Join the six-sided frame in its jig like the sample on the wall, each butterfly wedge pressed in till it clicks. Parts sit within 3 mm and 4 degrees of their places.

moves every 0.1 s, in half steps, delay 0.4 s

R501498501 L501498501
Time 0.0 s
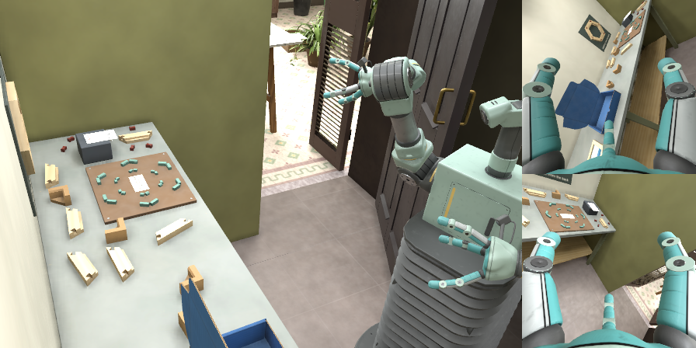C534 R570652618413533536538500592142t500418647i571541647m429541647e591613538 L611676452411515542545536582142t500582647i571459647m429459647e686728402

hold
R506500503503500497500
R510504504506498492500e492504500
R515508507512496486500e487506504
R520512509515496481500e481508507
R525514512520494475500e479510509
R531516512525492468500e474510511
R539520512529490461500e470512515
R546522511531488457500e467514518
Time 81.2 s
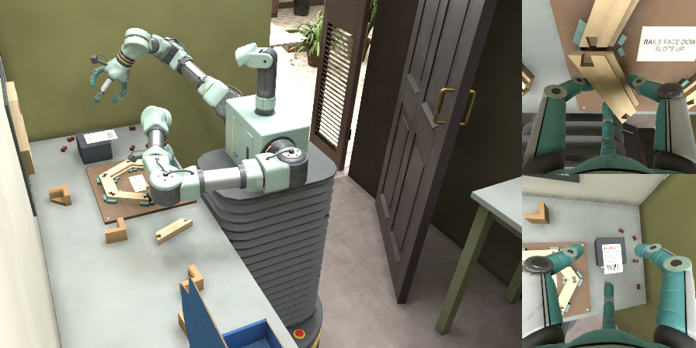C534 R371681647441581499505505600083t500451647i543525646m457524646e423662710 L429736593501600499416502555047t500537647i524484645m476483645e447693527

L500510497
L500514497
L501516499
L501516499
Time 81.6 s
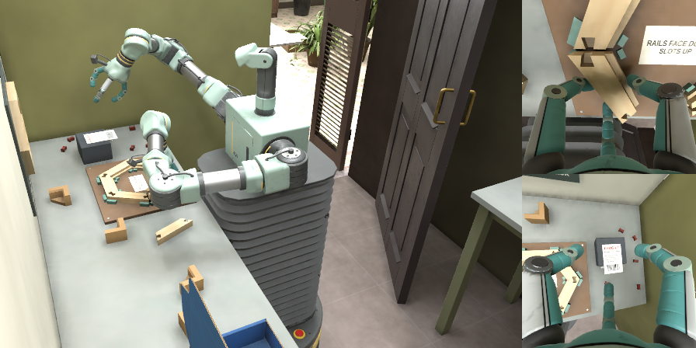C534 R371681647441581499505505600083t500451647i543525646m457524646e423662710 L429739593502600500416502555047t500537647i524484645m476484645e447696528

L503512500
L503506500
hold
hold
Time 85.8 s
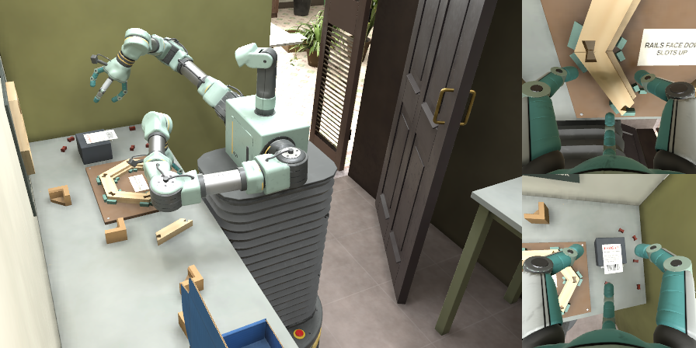C534 R371681647441581499505505600083t500451647i543525646m457524646e423662710 L429738592498600502417498555097t500549647i553472646m447472646e448696525

L547510384496512504500
L544508384492512486500e566498407
L541508386492512474500e567498414
L538510395494510473500e566498424
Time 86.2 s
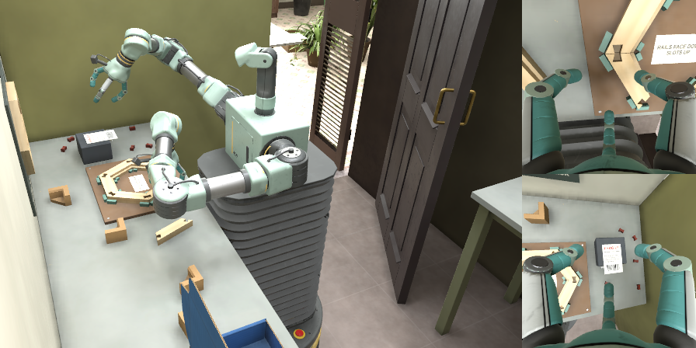C534 R371681648441581499505505600083t500451647i543525646m457524646e423662710 L433733580487599503419487558085t500549646i544475646m456475646e454694512

L533512407496508479500e561496436
L527512433e548500455
L518512458e532504473
L510510482499500499500e513508490
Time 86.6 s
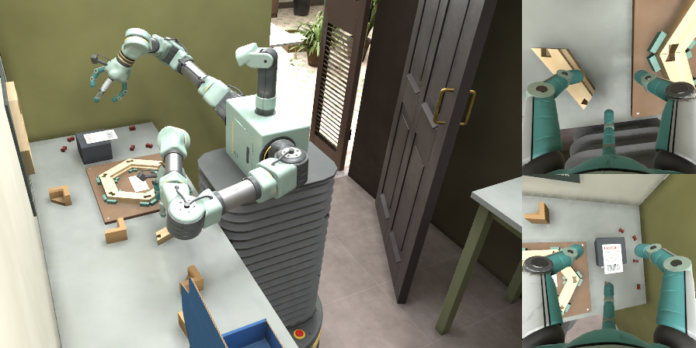C534 R371681648441581499505505600083t500451647i543525646m457524646e423662710 L441735557492600501424494565083t500549647i543475646m457475646e469695491

hold
hold
hold
hold
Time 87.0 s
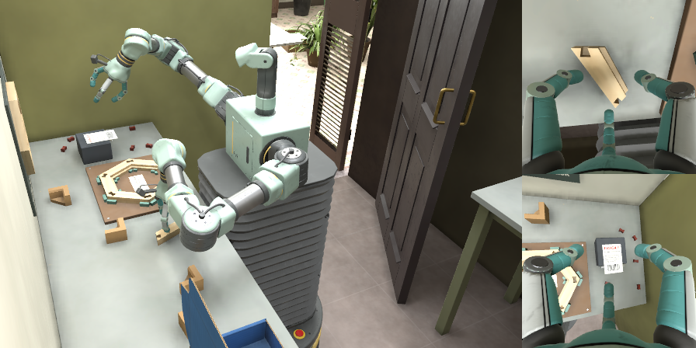C534 R371681647441581499505505600083t500451647i543525646m457524646e423662710 L446738546500600500426499567083t500549647i543475646m457475646e475695484

hold
hold
hold
hold
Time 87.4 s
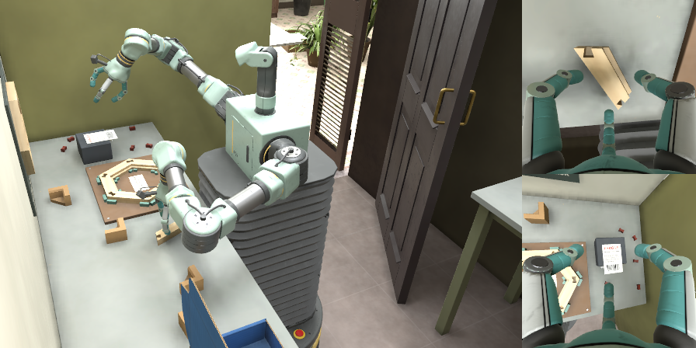C534 R371681648441581499505505600083t500451647i543525646m457524646e423662710 L446739545500600500425500567083t500549647i543475646m457475646e475695484

hold
hold
L501498499
hold
hold
L501498499
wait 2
L504510493500502500500t500496500i496502500m504503500
L504522490
L504536490t500495500i496502500m504502500
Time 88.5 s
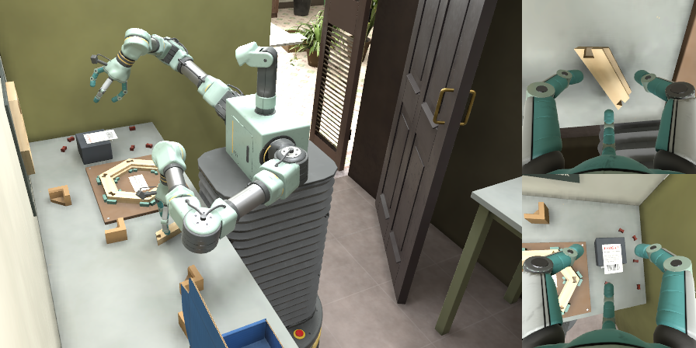C534 R371681647441581499505505600083t500451647i543525646m457524646e423662710 L445739545500600500425500566083t500549647i543475646m457475646e475695484

L503538494t500495500i496502500m504502500
L503534497t500495500i496502500m504502500
L504524499t500495500i496503500m504502500
L501512499t500495500i496503500m504502500
Lt500495500i496503500m504502500
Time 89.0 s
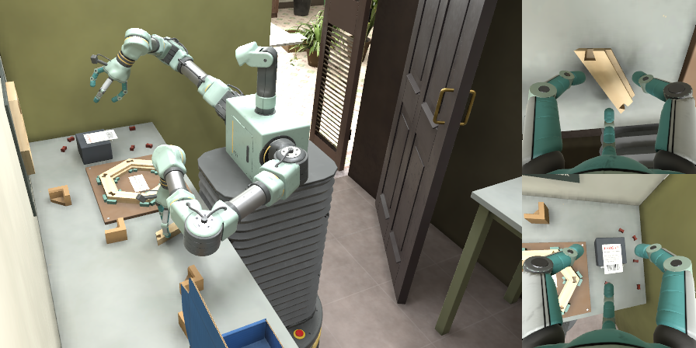C534 R371681648441581499505505600083t500451647i543525646m457524646e423662710 L446742544500600500426500567075t500546647i540477647m460478646e477697483

Lt500495500i496502500m504502500
Lt500495500i496502500m504502500
Lt500501500i499500500m504502500
Lt500501500m504503500
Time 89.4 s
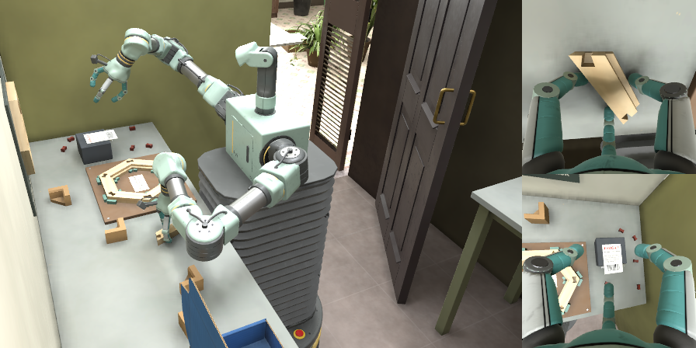C534 R371681647441581499505505600083t500451647i543525646m457524646e423662710 L446747544500600500426500567065t500540647i536480647m464479646e478701483

L503498500m504503500
L503496500t500498500i499501500m500501500
L503490500t500494499i494504499m504502499
L503480500t500490497i490506497m508505497
L503468500t500490497i489507497m510507497
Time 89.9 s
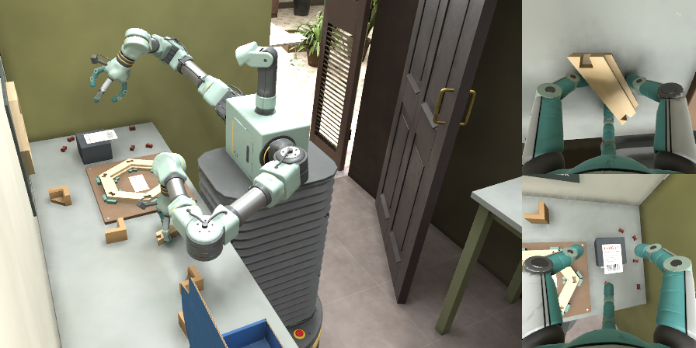C534 R371681648441581499505505600083t500451647i543525646m457524646e423662710 L446747544500600500426500567059t500538647i533481647m468481647e478701483

L503458500t500490497i492506497
L503460500t500489497i494507498m507508498
L501466499i496507498m505508498
Lt500490498i497507499m504508498
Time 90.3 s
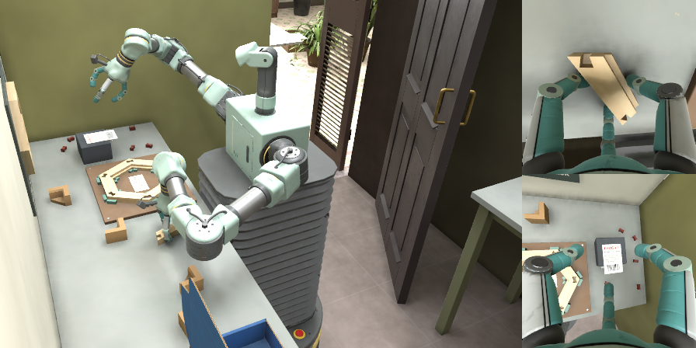C534 R371681647441581499505505600083t500451647i543525646m457524646e423662710 L446746544500600500426500567054t500536647i530482646m471481646e477700483

L503490497
hold
Lt500489497i497508498m503509498
hold
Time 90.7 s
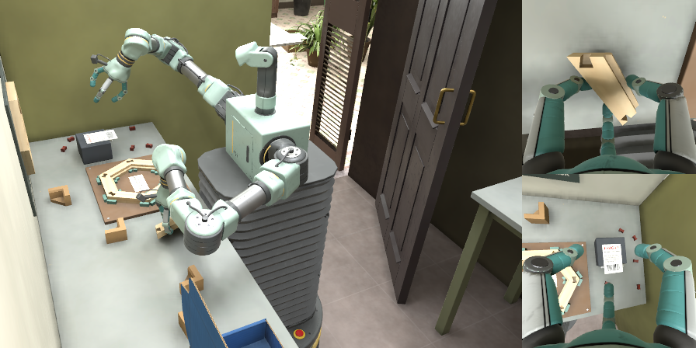C534 R371681648441581499505505600083t500451647i543525646m457524646e423662710 L446740544500600500426500567049t500536646i526482645m474482645e477695483

L501496501
L503486506i498508499m503508498
L500474514501498501500
L498460530501490504500
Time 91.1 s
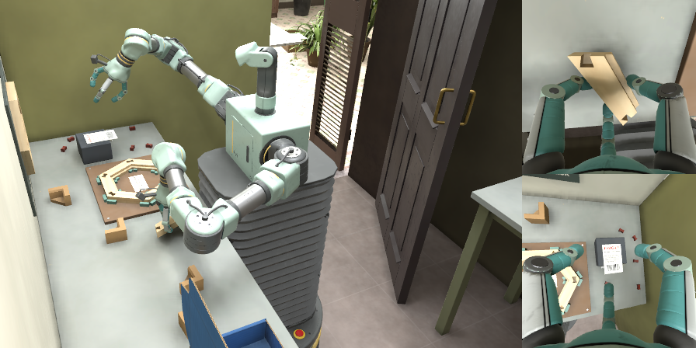C534 R371681647441581499505505600083t500451647i543525646m457524646e423662710 L446739544500600500426500567050t500536647i526483646m474483645e477695483

L493450548501480507500i499508499m502509499
L493446562501470513500
L491448569504466518500
L493456571506464524500e452498554
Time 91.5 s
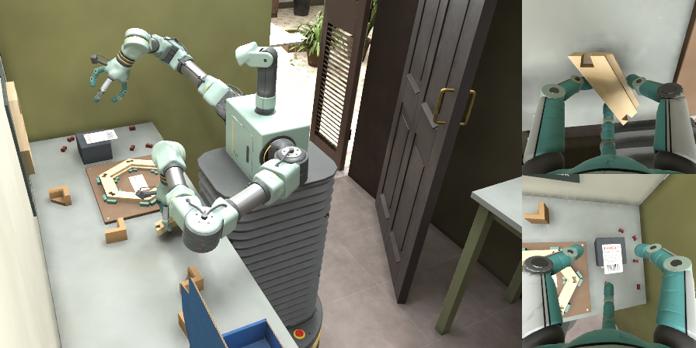C534 R371681647441581499505505600083t500451647i543525646m457524646e423662710 L446737545500600500426500567050t500537647i527483646m474484645e476694484

L491464572509464527500e456498550
L493472571512466527500e462492547
L491476569515468527500
L493484568519470526500e471500542
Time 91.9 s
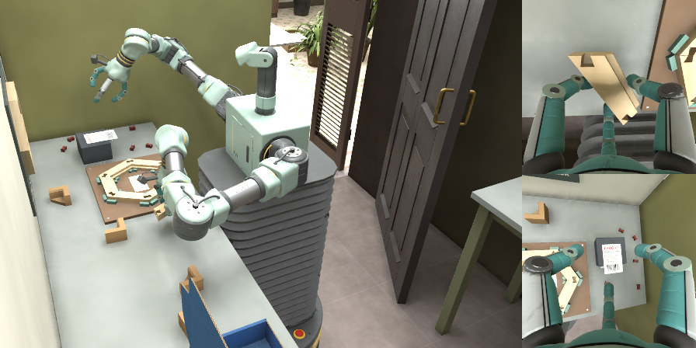C534 R371681648441581499505505600083t500451647i543525646m457524646e423662710 L444729554493600500417494555050t500537647i527484646m474484646e468689491

L493490568522472526500e473502542
L491496569525472523500e476500536
L490498573526470519500e473500547
L490498579527468511500e470496553
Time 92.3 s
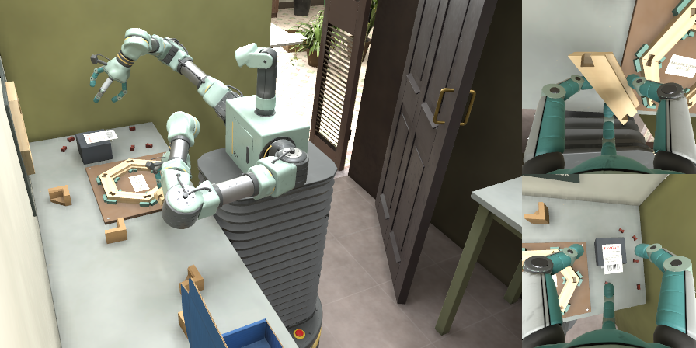C534 R371681647441581499505505600083t500451647i543525646m457524646e423662710 L441723567477597503409477535050t500537647i527484646m474484646e461688499

L488498583524468499500e466502566
L487500579517468486500
L484500573511470473500
L487504568505472468500
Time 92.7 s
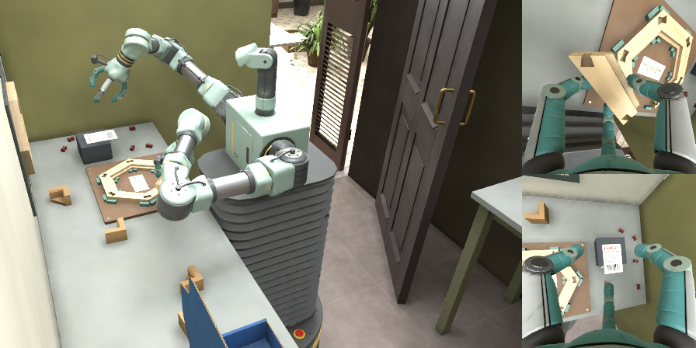C534 R371681647441581499505505600083t500451647i543525646m457524646e423662710 L438722580462592511409460515050t500537647i527484646m474484646e456688507

L487506568501472466500e474494580
L488508566497472467500e477488583
L487512568494470470500i493505497m507505497e481482584
L488518566491470470500e484494587
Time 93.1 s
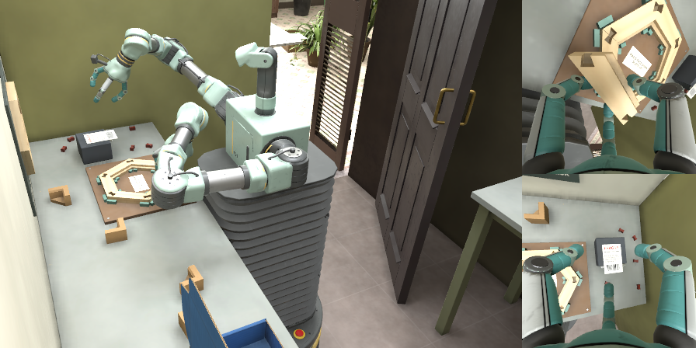C534 R371681648441581499505505600083t500451647i543525646m457524646e423662710 L436723594464592514407465492050t500537647i527484646m474484646e450688519

L488526563489470471500
L488532563489470477500e491500586
L489540561490474484500i496506498m504507498e495502576
L493540545496482493500e497512552
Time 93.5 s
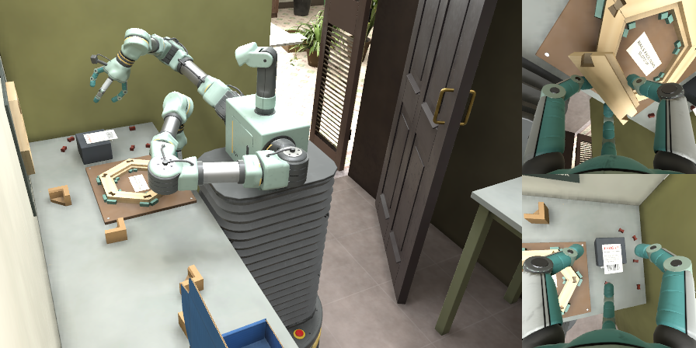C534 R371681647441581499505505600083t500451647i543525646m457524646e423662710 L433725606482598508404485476050t500537647i527484646m474484646e446686534

L498534527e498524532
L501518510
Li497507498m503508498
L504500499500500500500
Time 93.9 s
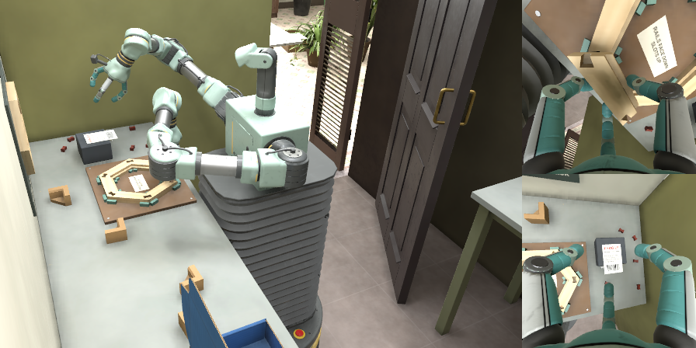C534 R371681648441581499505505600083t500451647i543525646m457524646e423662709 L431731617497600499409497459048t500536647i525483645m476483645e444686550

hold
Li495505498m505506498
hold
L501498499
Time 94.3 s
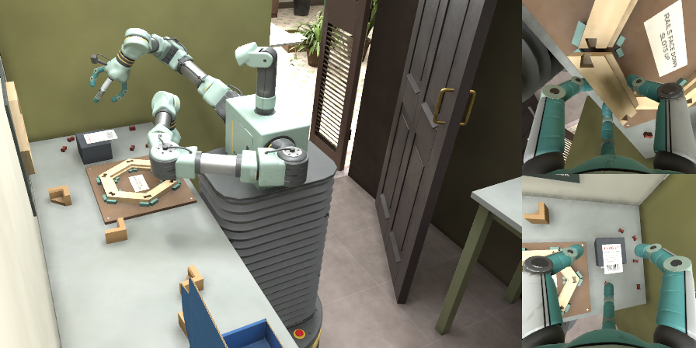C534 R371681647441581499505505600083t500451647i543525646m457524646e423662710 L431736621498600499410498456048t500536647i525483645m476483645e443689553

hold
hold
Li497507499
hold
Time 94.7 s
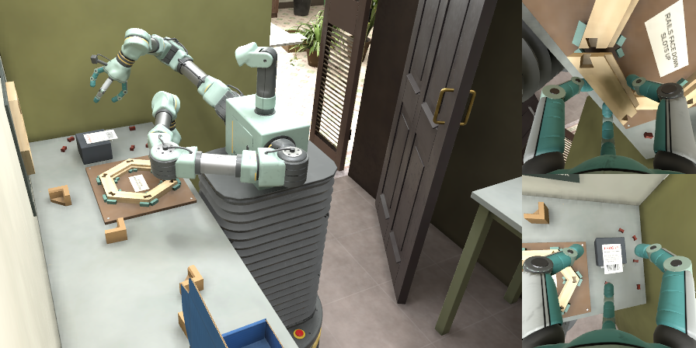C534 R371681647441581499505505600083t500451647i543525646m457524646e423662710 L430736621499600499410498456047t500536647i524482645m476483645e443689553

hold
Li496506498
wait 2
L508500500
L513504502500498500500
L511510503
L507512502
L503514500
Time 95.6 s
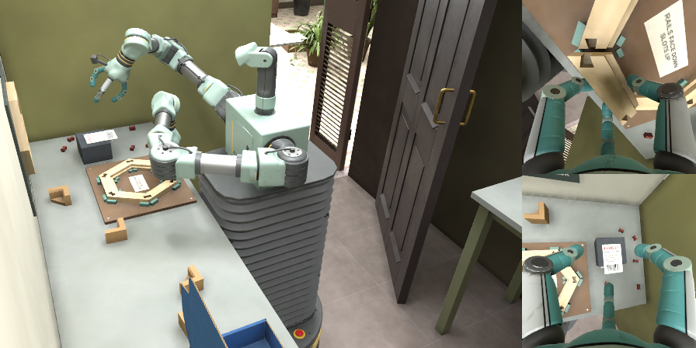C534 R371681647441581499505505600083t500451647i543525646m457524646e423662710 L430736621499600499410498456047t500536647i524483645m476483645e443689553

L501516499
L500512497
L499506496
L494500494
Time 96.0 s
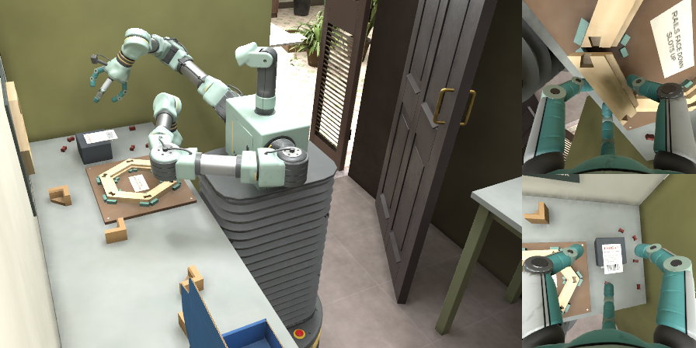C534 R371681648441581499505505600083t500451647i543525646m457524646e423662710 L432737621499600499411498455047t500536647i524483645m476483645e443690554

L492500494
hold
L500502497
L504504499
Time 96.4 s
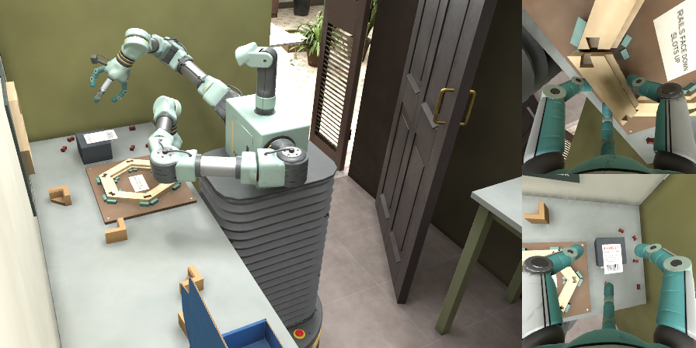C534 R371681647441581499505505600083t500451647i543525646m457524646e423662710 L431740621499600499411498455047t500536647i524483645m476483645e443692553

L504506499
L503508500
L501510499
L501510499
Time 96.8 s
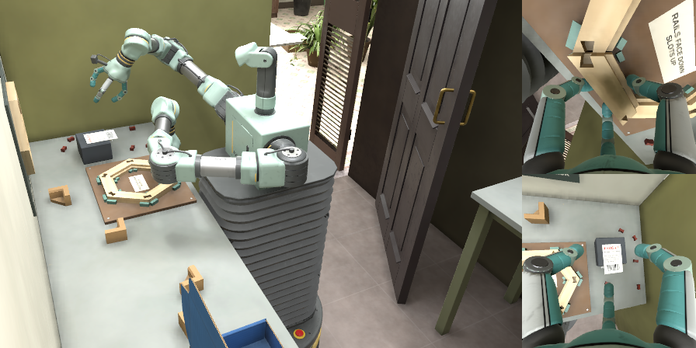C534 R371681647441581499505505600083t500451647i543525646m457524646e423662710 L430740620499600499411498455047t500536647i524483645m476483645e443692553

L501510499
L503508500
hold
hold
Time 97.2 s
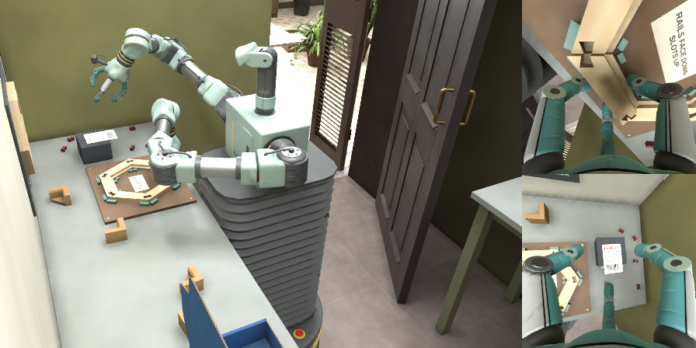C534 R371681648441581499505505600083t500451647i543525646m457524646e423662710 L430743620499600499411498455047t500536647i524483645m476483645e443694553

hold
L503498497t500492498i497504499m503505499
Lt500497500i499501500m501502500
Lt500501500i501500500m499500500
